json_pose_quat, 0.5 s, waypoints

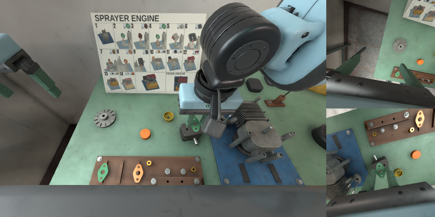R 371 -88 112, 0 1 -100, 0 100 1, 29. L 413 320 185, 0 0 -100, 0 -100 0, 110. Base. Head 0 54. Camera 212 0 397, 58 0 -81, 0 -100 0
{"right": {"position": [0.371, -0.088, 0.112], "rotation": [0.002, 0.001, 1.000, 0.004], "gripper": 0.029}, "left": {"position": [0.413, 0.320, 0.185], "rotation": [0.001, 1.000, 0.000, 0.001], "gripper": 0.110}, "base": [0.000, 0.000, 0.000], "head": [0.000, 0.951]}

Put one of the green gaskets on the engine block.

{"right": {"position": [0.418, -0.197, 0.120], "rotation": [0.002, 0.000, 1.000, -0.001], "gripper": 0.026}}
